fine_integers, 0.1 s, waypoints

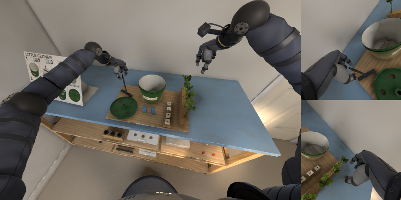R 547 -269 305, 0 0 -100, 100 -1 0, 29, tips 15 16 124, 15 77 125, 6 44 74, -10 40 66, -21 39 60. L 701 124 168, 2 -2 -100, -75 66 -3, 15, tips 15 -26 124, 15 -69 125, 6 -44 74, -10 -40 66, -21 -39 60. Camera 129 -6 562, 67 -5 -74, -8 -100 0
54739,-26946,30483,-22273,-22119,17,2906,1505,1641,12450,1542,7720,12534,602,4375,7426,-994,4000,6615,-2145,3936,5966,70115,12354,16798,-12932,28487,-442,1548,1529,-2585,12440,1530,-6911,12533,629,-4357,7439,-996,-4021,6627,-2149,-3940,5966

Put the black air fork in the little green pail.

54802,-26944,30496,-22309,-22053,-92,2947,1522,1597,12450,1544,7727,12531,600,4380,7494,-997,4004,6629,-2103,3959,5982,70115,12354,15798,-13080,28400,-399,568,1537,-3245,12442,1540,-6138,12539,622,-4368,7467,-999,-4024,6643,-2105,-3960,5981
